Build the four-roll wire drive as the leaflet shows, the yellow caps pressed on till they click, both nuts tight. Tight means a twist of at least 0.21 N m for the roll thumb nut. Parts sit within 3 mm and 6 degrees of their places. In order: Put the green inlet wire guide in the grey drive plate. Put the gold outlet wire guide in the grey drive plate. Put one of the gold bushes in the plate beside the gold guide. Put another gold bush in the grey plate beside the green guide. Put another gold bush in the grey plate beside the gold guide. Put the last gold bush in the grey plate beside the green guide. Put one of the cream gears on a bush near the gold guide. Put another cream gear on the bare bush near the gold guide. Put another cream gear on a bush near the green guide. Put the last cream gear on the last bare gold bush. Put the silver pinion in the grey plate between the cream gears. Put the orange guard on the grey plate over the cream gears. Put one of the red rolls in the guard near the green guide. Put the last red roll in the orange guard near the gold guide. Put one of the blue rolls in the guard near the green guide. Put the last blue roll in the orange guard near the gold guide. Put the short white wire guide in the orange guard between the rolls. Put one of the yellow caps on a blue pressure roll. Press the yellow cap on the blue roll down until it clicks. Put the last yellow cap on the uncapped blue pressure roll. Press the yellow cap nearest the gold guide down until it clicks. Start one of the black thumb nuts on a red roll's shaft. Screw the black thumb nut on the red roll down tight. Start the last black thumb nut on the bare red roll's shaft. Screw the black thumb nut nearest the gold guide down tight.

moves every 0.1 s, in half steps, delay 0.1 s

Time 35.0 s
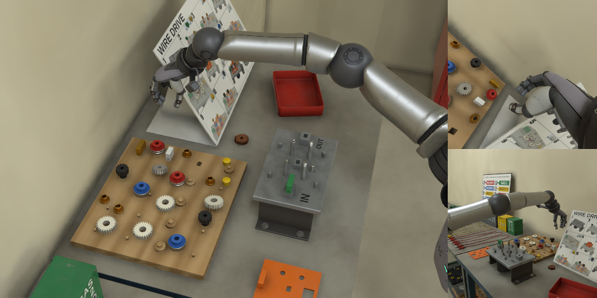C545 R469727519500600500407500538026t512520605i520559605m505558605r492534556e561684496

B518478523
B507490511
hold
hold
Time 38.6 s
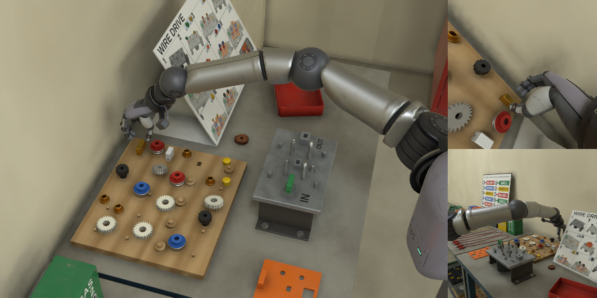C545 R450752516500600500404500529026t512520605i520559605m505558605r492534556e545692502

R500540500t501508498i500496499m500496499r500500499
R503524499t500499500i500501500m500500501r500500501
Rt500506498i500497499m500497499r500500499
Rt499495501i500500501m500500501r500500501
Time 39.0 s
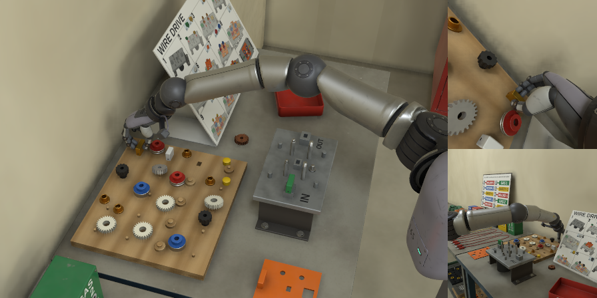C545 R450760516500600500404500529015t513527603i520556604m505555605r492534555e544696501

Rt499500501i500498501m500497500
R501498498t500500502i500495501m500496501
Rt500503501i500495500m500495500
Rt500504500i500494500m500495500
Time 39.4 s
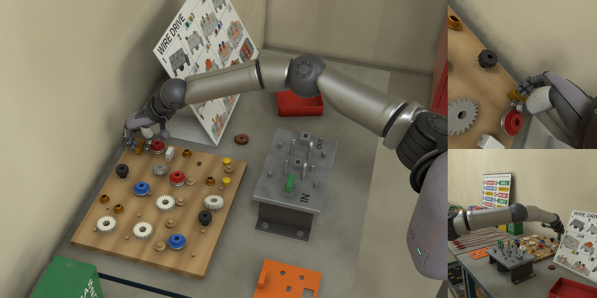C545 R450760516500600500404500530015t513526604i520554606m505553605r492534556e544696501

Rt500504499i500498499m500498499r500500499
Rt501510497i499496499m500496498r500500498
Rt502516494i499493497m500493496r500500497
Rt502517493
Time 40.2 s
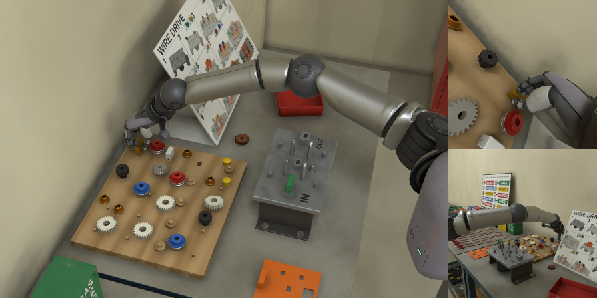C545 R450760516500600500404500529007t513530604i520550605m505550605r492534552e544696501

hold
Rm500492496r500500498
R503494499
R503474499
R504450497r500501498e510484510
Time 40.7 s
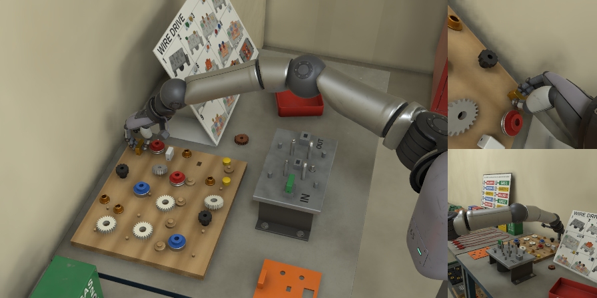C545 R450760516500600500404500529007t513530604i519550605m505550605r492534549e544696501

R511424497
R527408496
R554412497
R583428497r500501499
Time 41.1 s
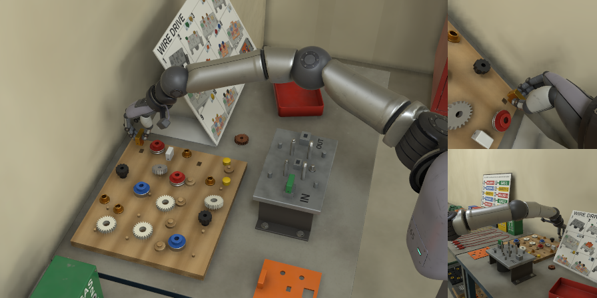C545 R451749516500600500404500529007t513530604i519550605m506549605r492535548e547691504

R607450499e607474576
R620462497e621504579
R625468495e621536574
R626468493
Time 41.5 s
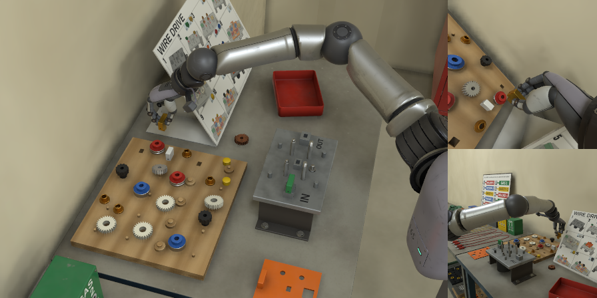C545 R468739516499600500405499530007t513530604i519550605m506549605r492536547e565685516

R626468490
R626470490
R625470492e586630517
R625470495e579616502
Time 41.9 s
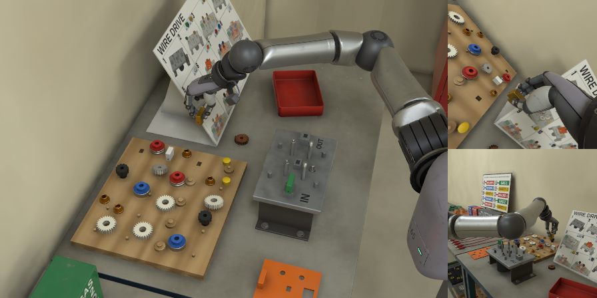C545 R490733515499600500404499530007t513530604i519550605m506549605r492536547e585701527

R628470499502502496500
R628468499
R622470498e564572482
R613474497e560550482
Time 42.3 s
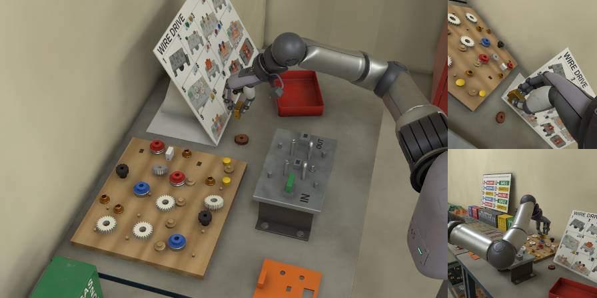C545 R509729514498600500405499530007t513530604i519550605m506549605r492536547e598720526

R590484498
R564492498
R535498498
hold
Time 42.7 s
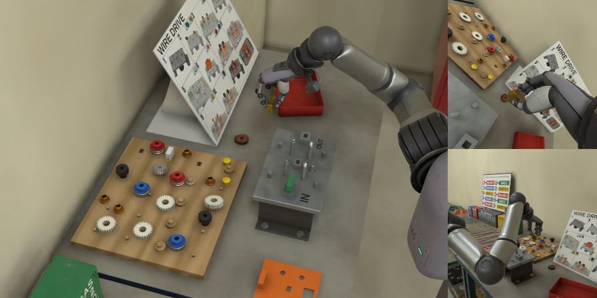C545 R529724514499600500405499530007t513530604i519550605m506549605r492536547e607729522

hold
hold
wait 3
R497498496
hold
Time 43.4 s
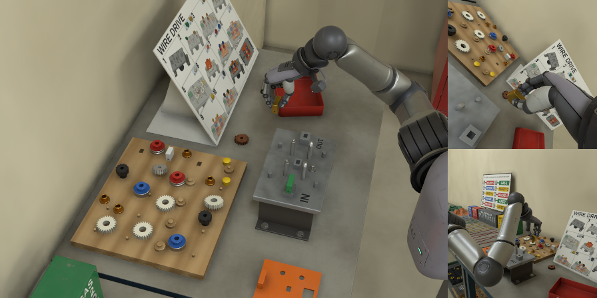C545 R531725514500600500405500530007t513530604i519550605m506549605r492536547e608729522

hold
hold
B499501500
B491505500
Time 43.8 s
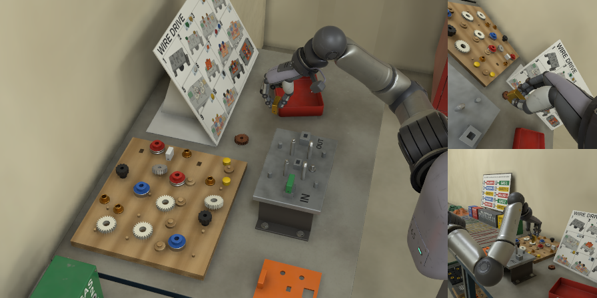C545 R530725514500600500405500530007t513530604i519550605m506549605r492536547e608729522

R501498498 B478511501
B467518501
B463520501
B467518500
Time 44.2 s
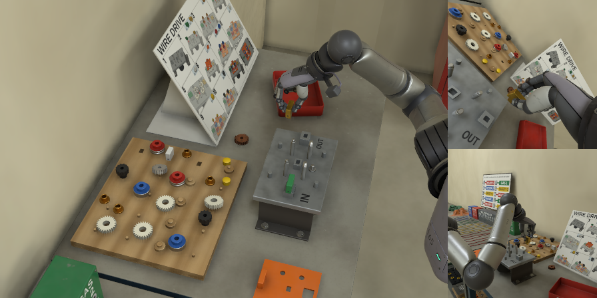C545 R541725509500600500405500530007t513530604i519550605m506549605r492536547e616729519

B480511500
hold
hold
hold
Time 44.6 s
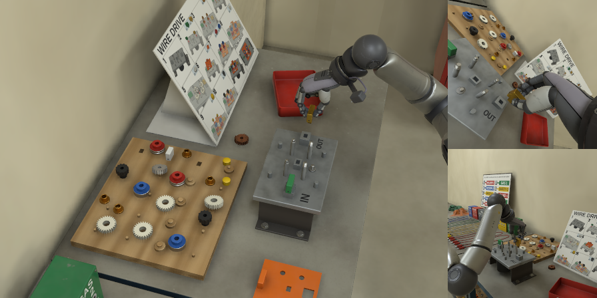C545 R549724506499600500405499530007t513530604i519550605m506549605r492536547e626729514

hold
hold
hold
hold
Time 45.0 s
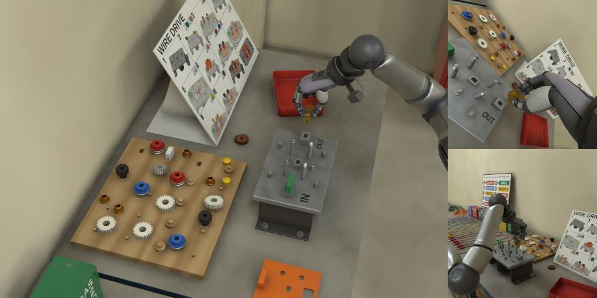C545 R548725506500600500405500530007t513530604i519550605m506549605r492536547e626729514

R498516499
R498532499
R500540500
R500536500
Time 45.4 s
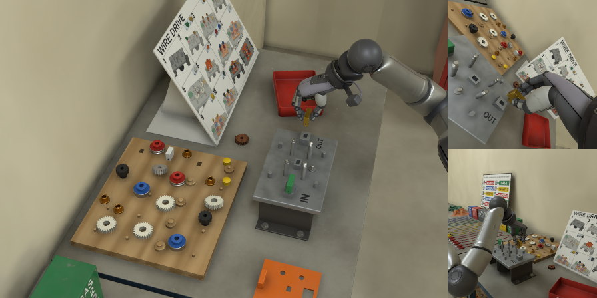C545 R548728506500600500405500530007t513530604i519550605m506549605r492536547e627730514

R500522500
hold
hold
hold
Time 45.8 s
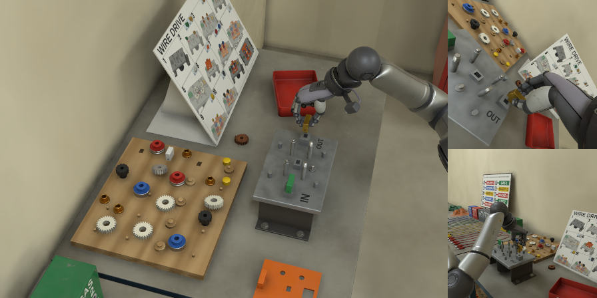C545 R548732507500600500405500530007t513530604i519550605m506549605r492536547e629732512

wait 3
R499502497500496500500
R499506497501494503500
R499514497501494503500
R501518498
R501516498
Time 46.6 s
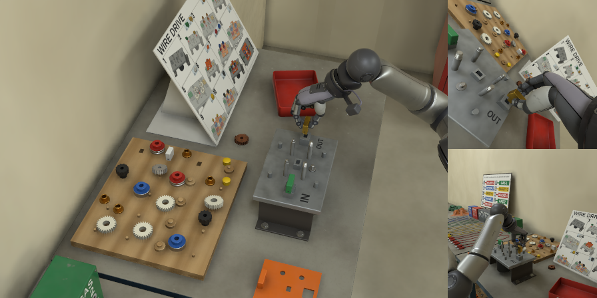C545 R548734507499600501404499527007t513530604i519550605m506549605r492536547e631733511

R501512498500498500500
R499508497
hold
R498504499
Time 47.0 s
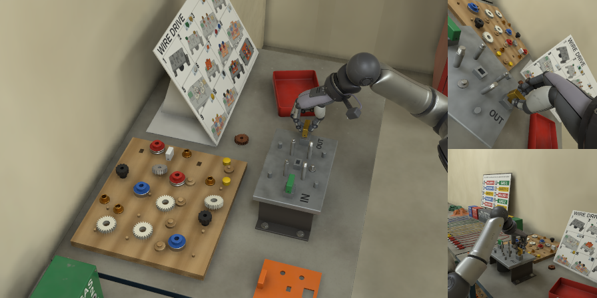C545 R548736507499600500403498526007t513530604i519550605m506549605r492536547e632735510

R498504499
hold
hold
hold
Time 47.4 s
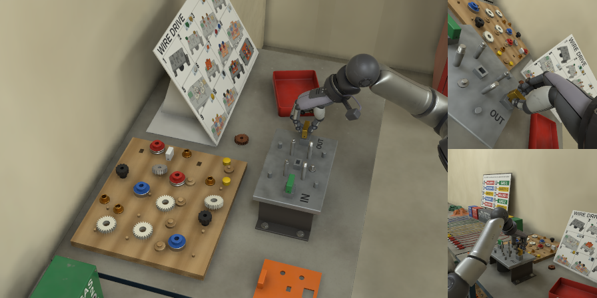C545 R548737507499600500403499526007t513530604i519550605m506549605r492536547e632735510

R501506498
R501514498t501511496i500494498m499493497
R501514498t500504499i500498499m500498499
R499506497t500499500i500501500m500501500
Rt500498500i499503500m500502500
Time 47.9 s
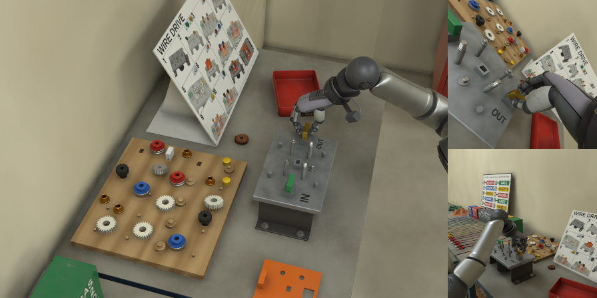C545 R548739507499600500403498526008t513529604i520550605m505549605r492536547e634736509

Rt500497500i500504500m500503500
Ri500503500m500503500
Ri500501500
Rt500498500r500499503
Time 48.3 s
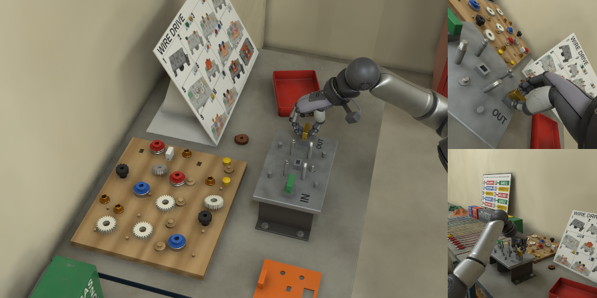C545 R548739507499600500403498526014t513526604i520554605m505553605r492536547e634736509

Rm500501500r500499504
Ri500501500r500499504
Rr500499505
Rr500499504
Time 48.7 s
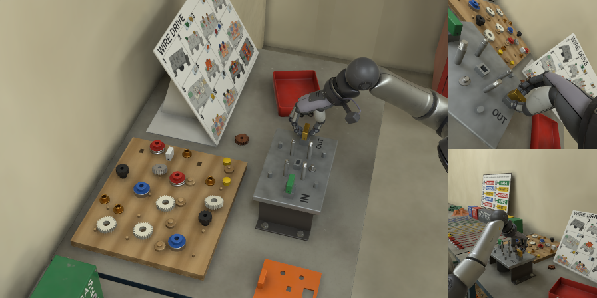C545 R548739507499600500403498526016t512525604i519553605m506554605r492535550e634736509

Rr500499504
hold
R499496497
R499478497e484496505
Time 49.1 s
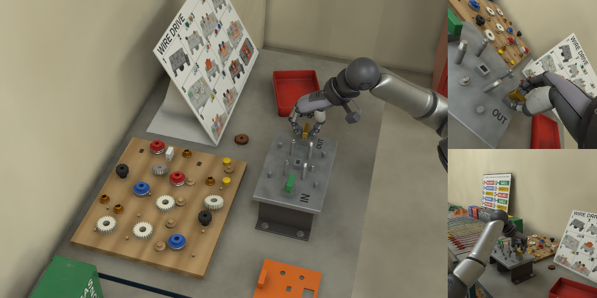C545 R548739507499600500403498526017t512525604i520555605m506554605r492533555e634736509

R498456499
R491438500
R481434501t500495500i500505500m500505500
R456452501500498500500
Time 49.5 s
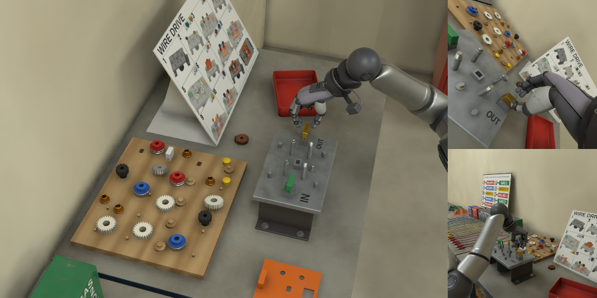C545 R547732507498600500403498526017t512525604i520555605m506554605r492533555e630734511

R430476503501496498500
R404500505501494498500
R387512507500492500500
R377522509500492500500
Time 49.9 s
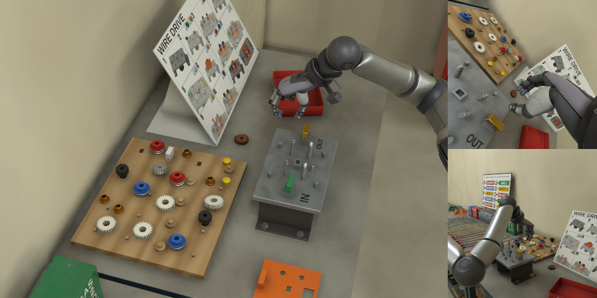C545 R534728508500600500403500523027t512520604i520559605m506559605r492533555e621724517

R374528510
R375534508502494501500
R377538509501494503500
R379544510499492502500
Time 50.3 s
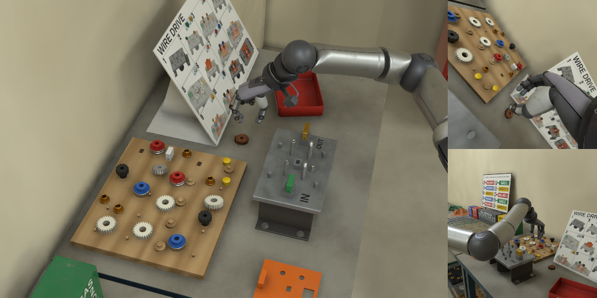C545 R512733509501600500402500519027t512520604i520560605m506559605r492533555e609708519

R382548509499494502500
R383550510500494500500
R386552509502494501500
R400556508501494503500
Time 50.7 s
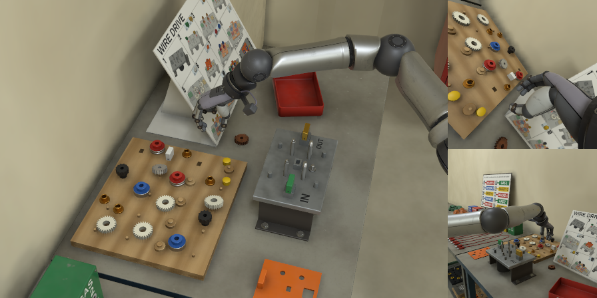C545 R494740511501600500401501516027t512520604i520560605m506559605r492533555e591692514

R420560505
R451558503
R478552502501498503500
R496534500
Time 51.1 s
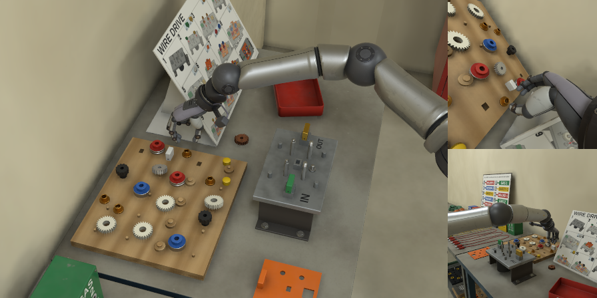C545 R478752512501600500401501513027t512520604i520560605m506559605r492533555e574691505

hold
hold
hold
hold
hold
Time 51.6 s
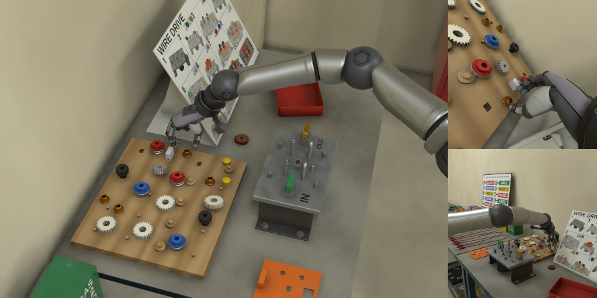C545 R478755513500600500401500512027t512520604i520560605m506559605r492533555e573693504

hold
R503498499
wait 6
R503512499t500501500i500501500
R504524497t501506499i500499500m500498499r500500499
R504532497t500503500i500498500m500497500r500501500
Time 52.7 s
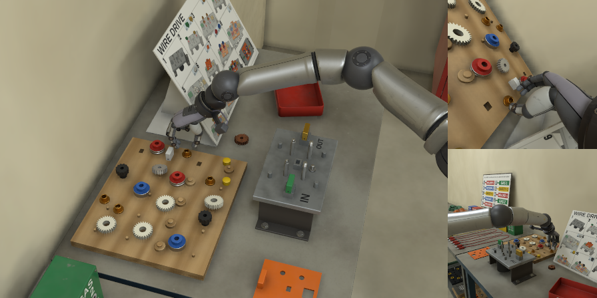C545 R478755513500600500401500512027t512520604i520560605m506559605r492533555e573693504

R502526496t500502500i500499500m500499500
R501516498t500505499i500498500m500497500r500500499
Rt500499500i500501500m499500500r500500501
R501500498t500503500i500498500m500498500r500499500
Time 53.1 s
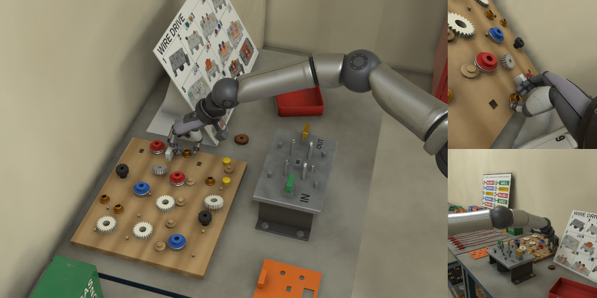C545 R478761513500600500401500512020t513525604i520558605m506556605r492534555e572695504

Rt500500501m500498501r500500501
Rt500502501i500490501m500496501
Rt500503500i500495500m500495500
Rt500504500i500495500m500494500
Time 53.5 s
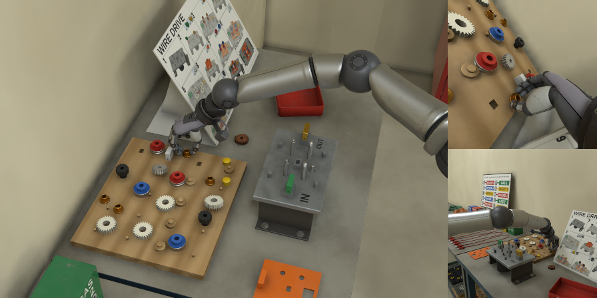C545 R478761513500600500401500512015t513526605i520553606m505554606r492534556e572695504

Rt500503499i500498499m500498499
Rt500507498i500497499m500496498r500500498
Rt500506498m500497498
Rt500506498m500496498r500500497
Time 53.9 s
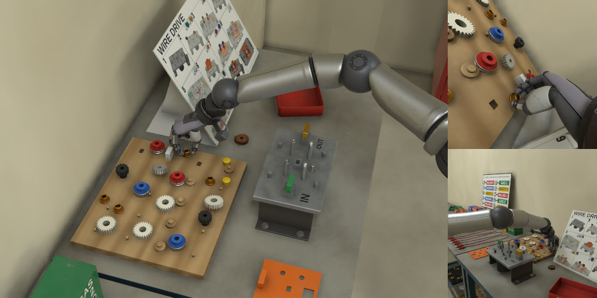C545 R478761513500600500401500512011t513528604i520550605m505552606r492534555e572695504

Rt500507498i499497499
Rr500500498
Rm500495498r500500498
Rr500500498
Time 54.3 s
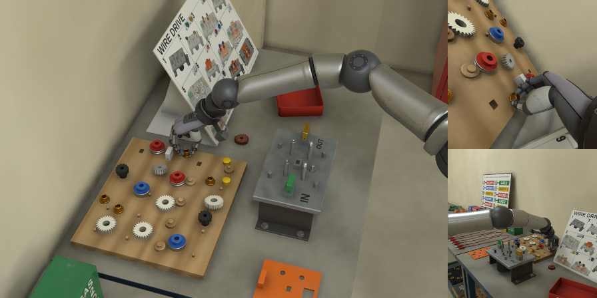C545 R478761513500600500401500512010t513528604i519550605m505552605r492534552e572695504

R501494498
R501476498r500500498
R504454497500498500500
R516428495500492500500t501505499m499498499r500501498
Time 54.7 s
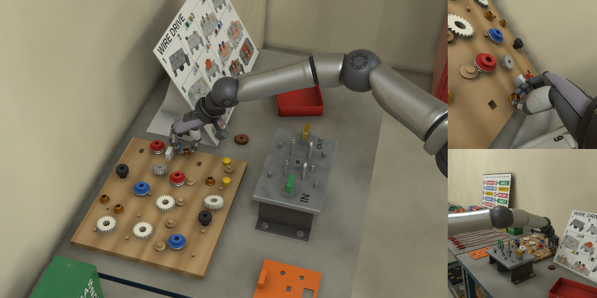C545 R478760513500600500401500512009t512529604i519550605m506550605r492534550e572694504

R535412489500482500500t501506498
R561412483500468500500e571492545
R584424475500454500500t501507498i500496499r500501499
R601436473500444500500t501508498i500495499m500497499
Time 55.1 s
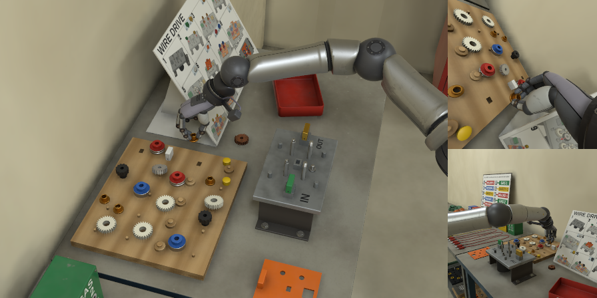C545 R485745511500600500400500499009t513529604i519550605m505550605r492535548e580690509

R607442469500438500500t501509498r500501499
R611448467500436500500t501509497i499494498m500496499
R612452465498434499500t501509497i498493498
R616458467499434497500t501509497
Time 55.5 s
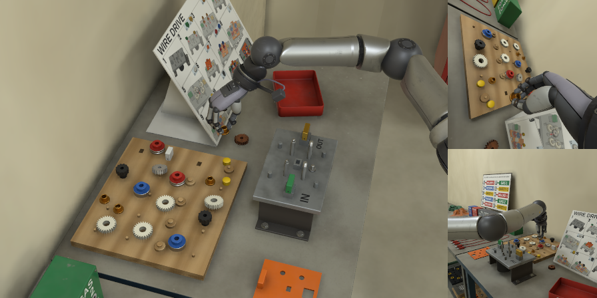C545 R503735506499600500407499463007t513530604i520550605m505550605r492536547e597696517

R617464465499434497500
R618470466501432498500
R616476467501434498500
R605484470499440497500
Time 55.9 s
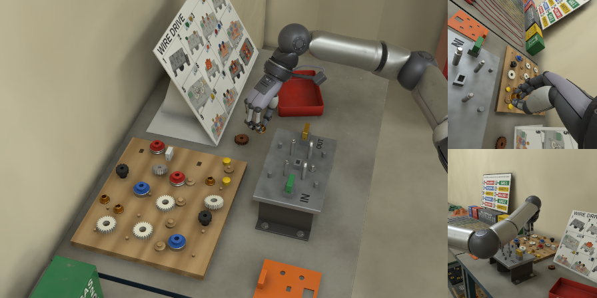C545 R524729500499600501429500430007t513530604i520550606m505549605r492536547e608706519

R588492475499448497500
R561506480499464497500
R536516488499478497500
hold
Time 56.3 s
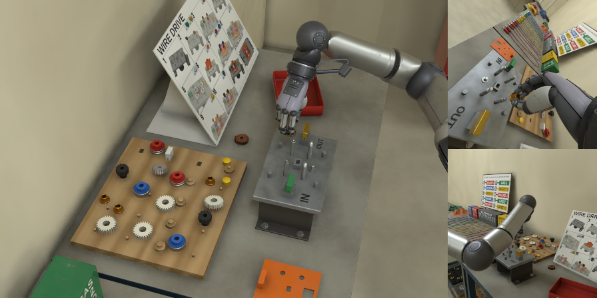C545 R538728496499600500452500412007t513530604i520550606m505549605r492536547e614714519

R506508497t501506499i499494498m501499500
hold
hold
Rt501507498m500498499
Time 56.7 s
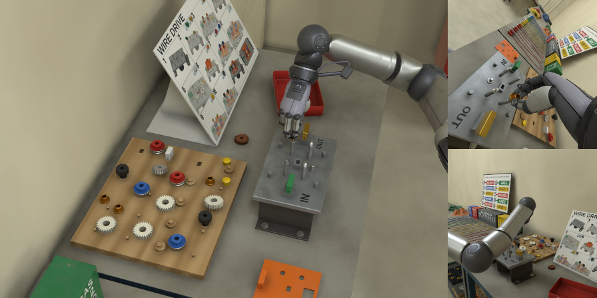C545 R540730496500600500454500411008t513529604i520550605m505550605r492536547e615715519

hold
hold
R496500498
hold
